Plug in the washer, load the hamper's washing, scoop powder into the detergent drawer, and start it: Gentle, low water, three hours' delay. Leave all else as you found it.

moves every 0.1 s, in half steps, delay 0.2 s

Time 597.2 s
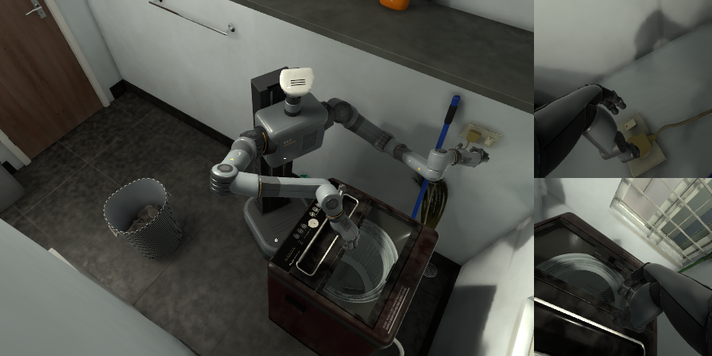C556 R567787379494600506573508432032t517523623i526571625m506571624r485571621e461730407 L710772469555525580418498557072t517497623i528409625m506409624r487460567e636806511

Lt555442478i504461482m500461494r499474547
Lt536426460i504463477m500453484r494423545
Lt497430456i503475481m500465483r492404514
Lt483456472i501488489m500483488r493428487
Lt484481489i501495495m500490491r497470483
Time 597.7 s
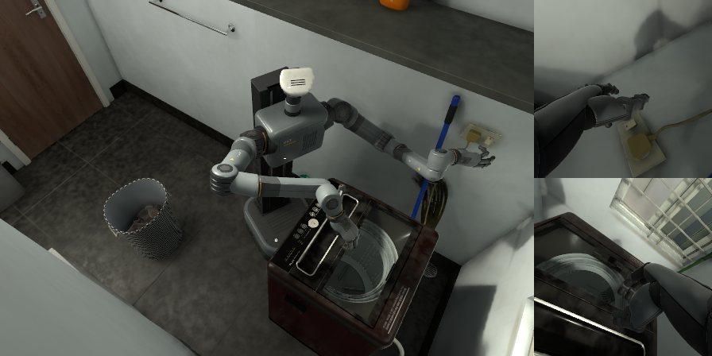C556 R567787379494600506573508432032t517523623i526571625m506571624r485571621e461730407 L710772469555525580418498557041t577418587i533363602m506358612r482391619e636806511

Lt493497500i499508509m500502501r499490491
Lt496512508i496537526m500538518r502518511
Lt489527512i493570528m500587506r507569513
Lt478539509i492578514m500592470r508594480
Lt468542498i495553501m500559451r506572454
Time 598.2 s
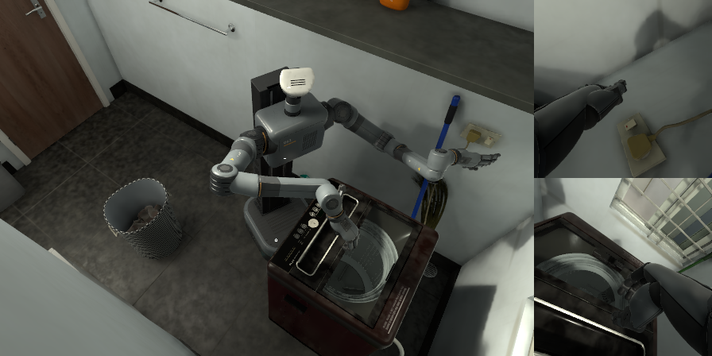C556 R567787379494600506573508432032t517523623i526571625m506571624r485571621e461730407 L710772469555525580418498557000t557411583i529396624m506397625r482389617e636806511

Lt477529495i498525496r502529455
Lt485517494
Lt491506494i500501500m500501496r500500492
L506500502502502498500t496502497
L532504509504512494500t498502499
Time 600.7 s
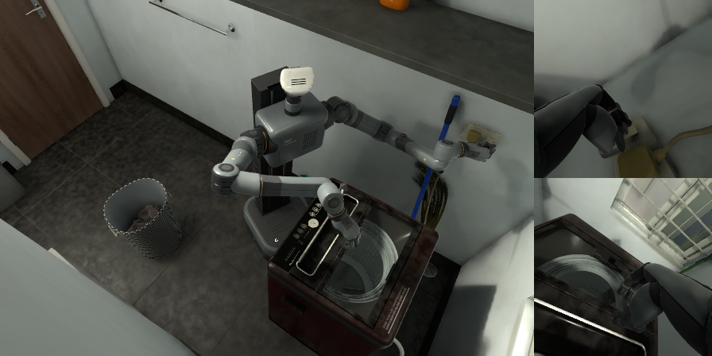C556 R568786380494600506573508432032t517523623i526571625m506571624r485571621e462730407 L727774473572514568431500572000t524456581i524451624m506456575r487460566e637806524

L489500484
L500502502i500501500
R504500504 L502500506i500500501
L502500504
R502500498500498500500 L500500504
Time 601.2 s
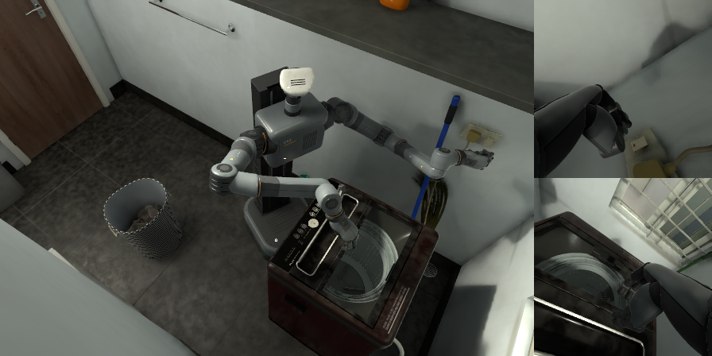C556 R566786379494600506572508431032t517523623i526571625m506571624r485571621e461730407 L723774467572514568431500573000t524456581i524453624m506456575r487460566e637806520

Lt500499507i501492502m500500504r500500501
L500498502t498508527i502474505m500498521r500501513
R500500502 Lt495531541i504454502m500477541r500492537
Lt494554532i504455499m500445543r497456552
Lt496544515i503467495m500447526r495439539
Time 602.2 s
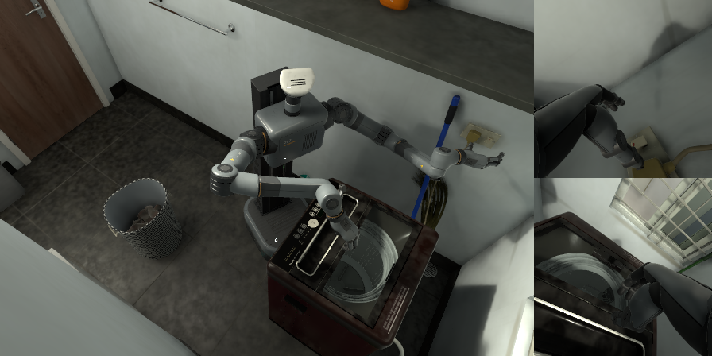C556 R567787379494600506573508432032t517523623i526571625m506571624r485571621e461730407 L723773467572514568431500573096t517512622i529398625m506394625r482396622e637806520

L474502489492504500500i500498499r500501500
L447504476482510501500t500498500m500502500r500502500
L421504465476514499500t500494502i500501501
L405504459470516499500t500499500i500498499m500502500r500501500
L399506457468518501500t500499500m500502500r500501500
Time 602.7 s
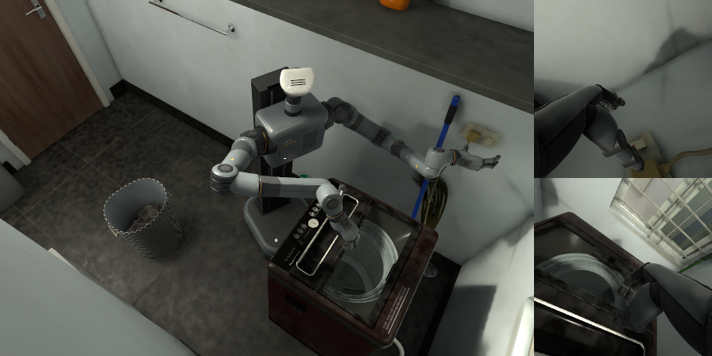C556 R567787379494600506573508432032t517523623i526571625m506571624r485571621e461730407 L713774462576521561436509576096t517510623i529399625m506395624r482395621e634810520

L399506457468518501500t500499500i500499500m500503500r500503500e468536497
L399506459468520501500r500502500
L399506461468520501500t500498501i500502500m500502500r500502500
L397506461468520503500t500494502i500505501
R496502498t500501500i500499500m500499500r500499500 L399504461468520503500t500499500i500501500m500502500r500501500
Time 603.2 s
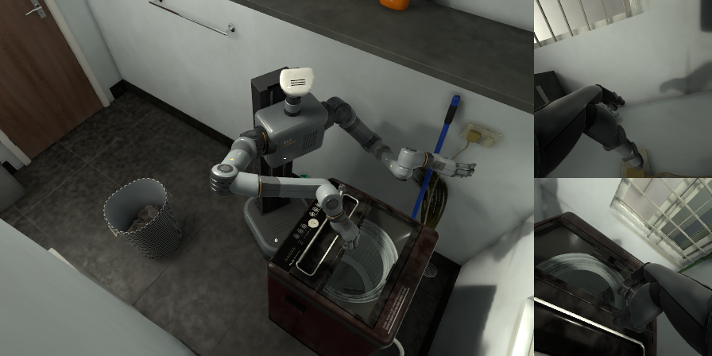C556 R567787379494600506573508432032t517523623i526571625m506571624r485571621e461730407 L687777450585536538451532581094t517508623i529398625m506398624r482398621e624820520

R483512483502504504500t500505500i500497500 L401504465468522503500t500496501i500502501m500503501r500502500
R469522467504506508500t500501500i500499500e496502500 L403504467468522503500t500485502i499509501m500507500r500503500e462526505
R454534449504508512500t500506499i500496499m500498500e494504500 L405506467468522503500t500497500i500501500m500501500e464524509
R442540438507510516500t500499500i500501500m500499500r500499500 L409506469470522503500t500490501i500504500m500503500r500502500e464522509
R434542436507512516500t500503500i500498500 L411506471470524505500t500508498i500496499m500499500e464522513
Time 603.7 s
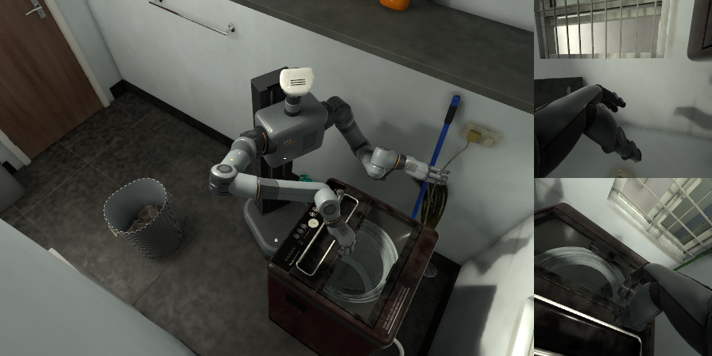C556 R560791373489599508570514430027t517526623i525568624m506570624r485570621e460731407 L660778440589545507466555576075t517496626i528406626m506403625r483401621e614828520

R430536440506510514500t500498501i500501501r500499500 L413504473472526505500t500497500i500502500m500504500r500502500
R419528457504508508500t500503500i500498500m500499500 L417504475472526505500t500506498i500498499m500501500
R409518477502506500500t500498500i500501500m500501500r500499500 L421504477472526505500t500498500i500501500m500502500r500503500
R404506497500504494500m500499500 L425502480474526507500t500486500i500508501m500505500
R408498509498502490500t500498500i500501500r500499500 L429502482476524507500t500501500i500502500m500501500r500502500
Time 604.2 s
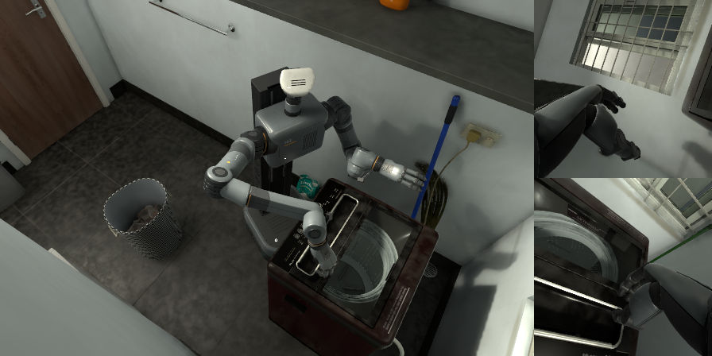C556 R540800360481597515562523425024t517528623i525567624m506569624r485569621e451735409 L637779431585547475480573565078t517499624i528405625m506405625r483403621e604833525

R423494517496500490500t500504500i500497500m500499500 L441502484478520505500t500498500i500501500m500502500e487504524
R439496518498500492500t500500501i500499500m500499500 L456502487484518503500t500509499i500497499m500498500r500501500
R468498511t500506499i500496499m500498500 L478502493492510502500i500498499
R490500504500500498500t500498500i500501500m500499500
R502500500500500500500
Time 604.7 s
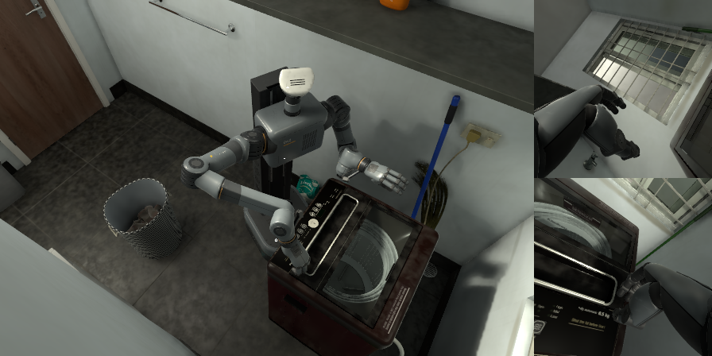C556 R521799363489599513563517424023t517528623i525566624m506567624r486568621e433737420 L623779427577544453487582555075t517499624i528407625m506406625r483406621e601835530

L502500500500500500500
B499500501
B493500510
B481500527
R500498504 L500498506 B468499546
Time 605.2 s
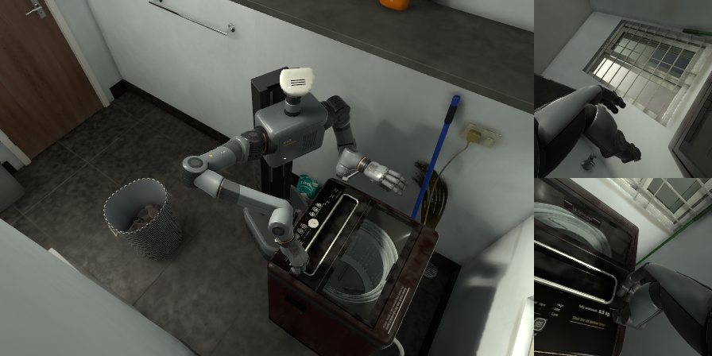C556 R522799364489599513563517424025t517526623i525567624m506567624r486568621e433737421 L623780428577544454486582555078t517500624i528406625m506406625r483406621e600835531

R500494510 L500496512 B460498559
B457497564
R502498504 B459498559
B465498548
R498504492 B477499531
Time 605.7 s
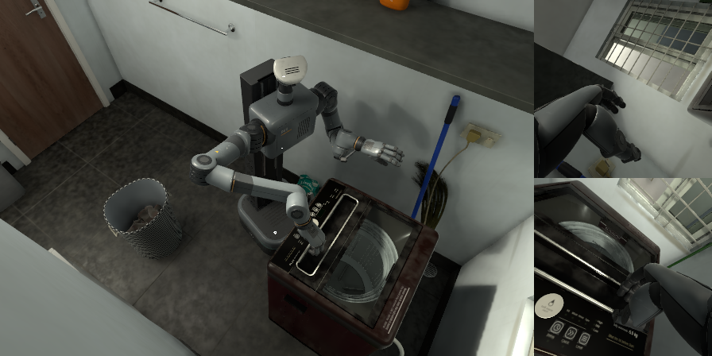C556 R542799386487599510577517439025t517526623i525567624m506567624r486568621e443737422 L627779469585544470475582551078t517500624i528406625m506406625r483406621e584835565

L500502494 B490499513
R500504494 L502504492
hold
hold
hold
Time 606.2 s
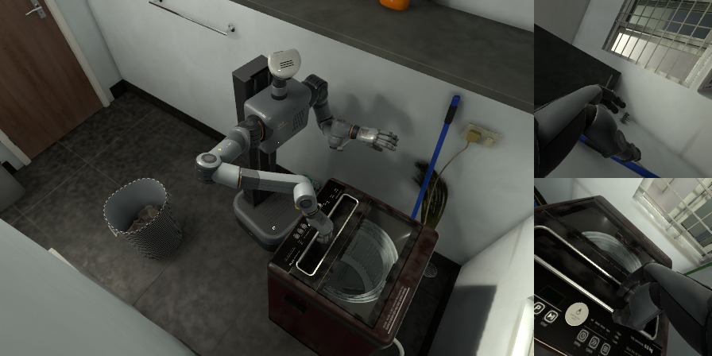C556 R546799391486599510580517443025t517526623i525567624m506567624r486568621e445737424 L627780479586544475473582550078t517500624i528406625m506406625r483406621e578835573

R498496504
hold
L502500498
hold
hold
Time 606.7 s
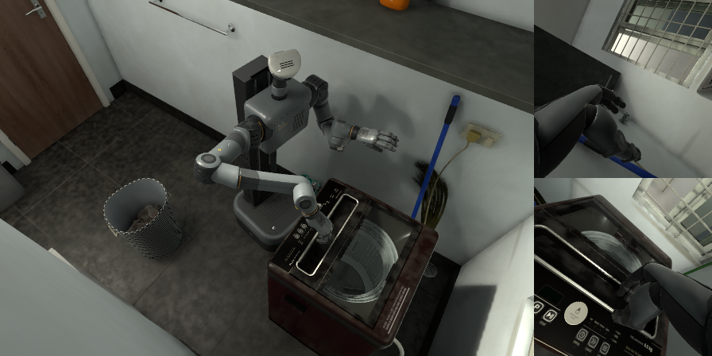C556 R545799391486599510580517443025t517526623i525567624m506567624r486568621e445737424 L627780479586544475473582550078t517500624i528406625m506406625r483406621e578835573

L480492489500502502500 B500500500
L459486471498504504500
L437486456496506504500
L422492449494508502500
L416502447492512500500e487504458
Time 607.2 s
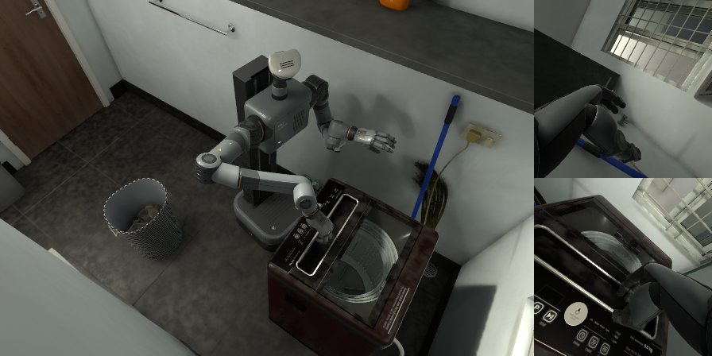C556 R546799391486599510580517443025t517526623i525567624m506567624r486568621e445737423 L619778474585545472472582549078t517500624i528406625m506406625r483406621e577836565

L416510449488514500500e489502474
L420520449486516500500e490502490
L424530448484520501500e492502502
L428538450484526503500
R500504500 L433540456482528507500
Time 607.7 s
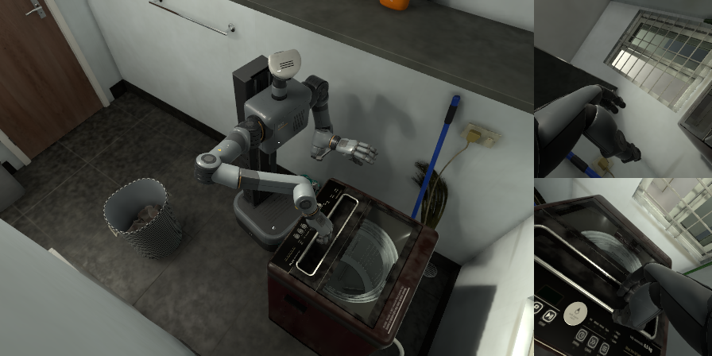C556 R545799391486599510580517443025t517526623i525567624m506567624r486568621e445737424 L597781459580542457478587543078t517500624i528406625m506406625r483406621e574837559

R502526498 L437538462484530509500
R504554496 L443534466488532510500
R506566492 L449526468492532514500
R506566492500502500500 L453520468497532516500
R502550496 L457512469499530516500e510498496
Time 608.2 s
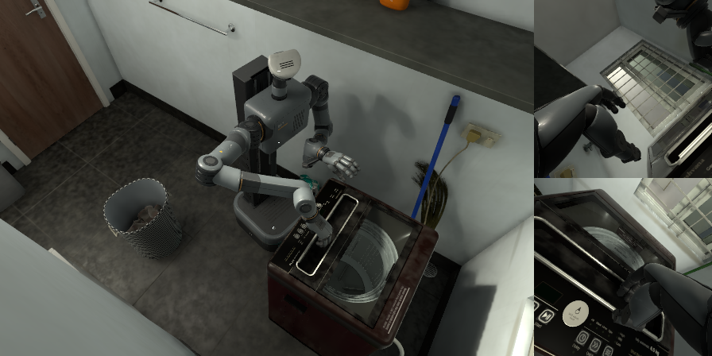C556 R546808390486599510580517443025t517526623i525567624m506567624r486568621e447739422 L579790448561541432482591538078t517500624i528406625m506406625r483406621e574837563

R500530500 L461506471500528514500
R498524500t500502500 L465502473504524514500
R498530500t501503500 L473500475506520512500
R496532498t502504500 L483500481
hold
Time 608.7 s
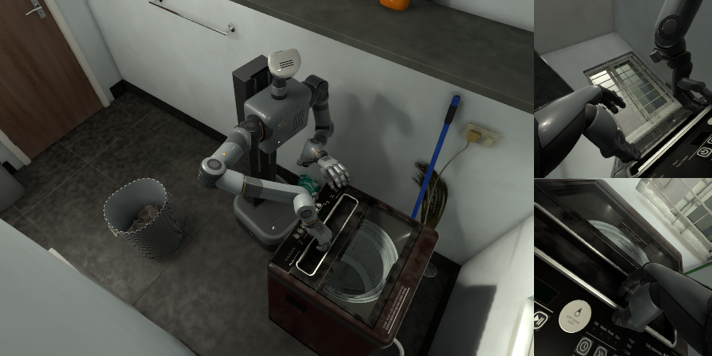C556 R547814390486599509580517442028t515523623i525567624m506567624r486568621e448741420 L568792440537548421480588544078t517500624i528406625m506406625r483406621e575836560

Rt503506500
hold
Rt503507500
hold
Rt504508500 L504502492
L506504490
Rt504508500 L506504490
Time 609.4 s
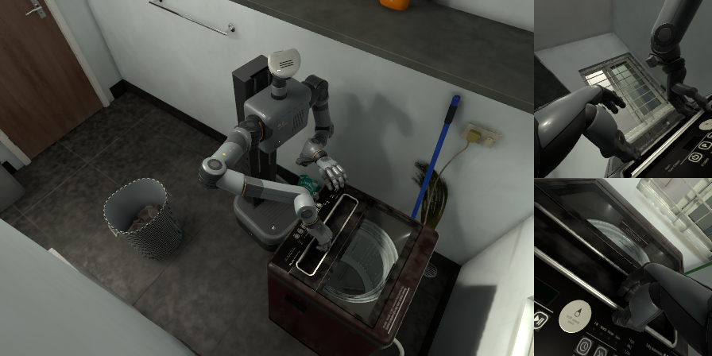C556 R547814390485598510580518442027t515524624i525567624m506567624r486568621e449741420 L567792440536549421480587544078t517500624i528406625m506406625r483406621e575837559

R496532498t504509500
hold
Rt505509499
Rt503508499i500498500m500499500r500498500
Rt502505499i500496500m500496500r500495500
Rt501504499i500496500
Ri500496500m500496500r500495500
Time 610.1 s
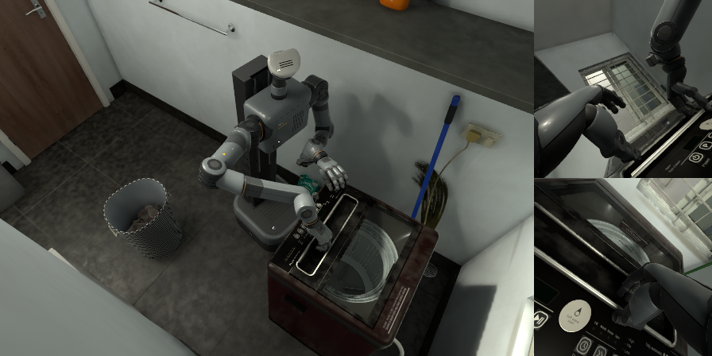C556 R547814390485598510580518443025t516524624i525566625m506566624r486566621e449741420 L568792439536549421480587544078t517500624i528406625m506406625r483406621e575837559

Rt502503499i500496500m500496500r500495500
Rt502503500i500495500m500496500r500495500
Rt502502500i500495500m500496500r500495500
Rt502502500i500495500m500496500r500495500
Ri500495500m500496500r500495500
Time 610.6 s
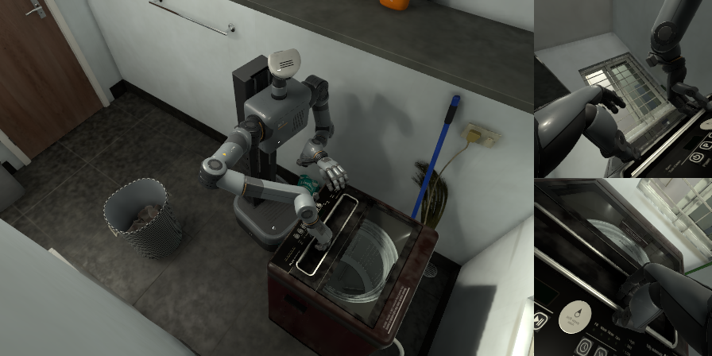C556 R547814390485598510580518443020t515523623i525559625m506559624r486558621e449741420 L568792439536549421480587544078t517500624i528406625m506406625r483406621e575837559

Ri500495500m500496500r500495500
Rt502502501i500495500m500496501
Ri500498500r500497500
Rt503513498i500495497m500499498r500497500
Rt505530491i499486493m500495496
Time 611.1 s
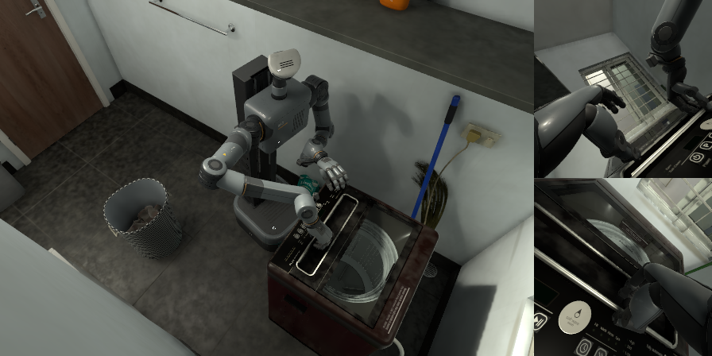C556 R547814390486598510580517442014t515522623i524552625m506553625r487552621e449741420 L568792439536549421480587544078t517500624i528406625m506406625r483406621e575837559

Rt507545480i498479487m500490493
R498530496500500498500t508548476i498481488m500490494
Rt509547475i498477487m500491496r500499500
Rt509546476m500490496r500498500
Ri498476487
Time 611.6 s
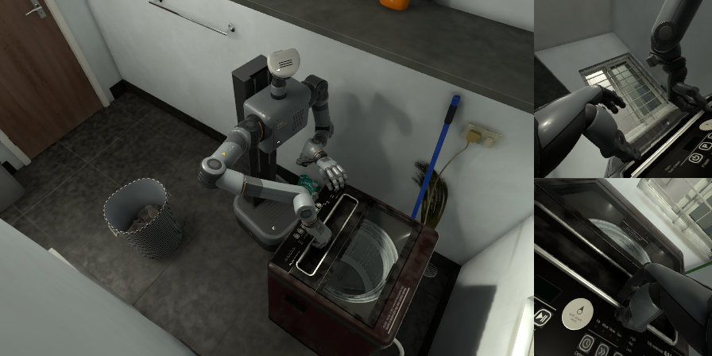C556 R546814391485598511580518442001t515530622i523547622m506548621r487550621e449741420 L567792439536548420480587544078t517500624i528406625m506406625r483406621e575837559

Rt509546475i498476486
hold
R500528494
R498514494 L508510496
R500498494498500498500t509547475r501492496 L512514500
R500486494496500496500 L510512500
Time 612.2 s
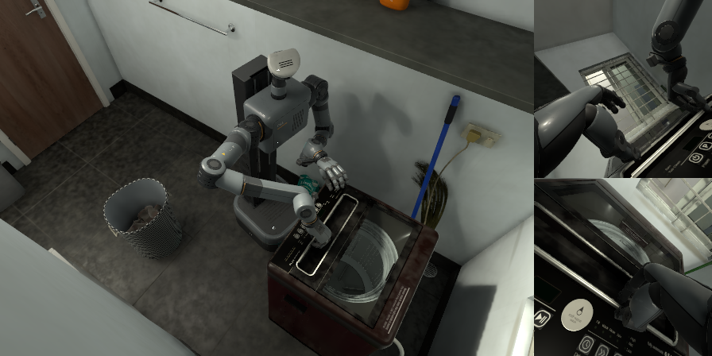C556 R546814391486598510580517442001t515529622i523546623m506547622r487548621e448741420 L568793439536549421480587544078t517500624i528406625m506406625r483406621e575837559

R500474494496498494500 L502504500500502500500
R502460494494498492500m500490494
R504444494492500490500
R504428492490500488500
R506430492492500490500
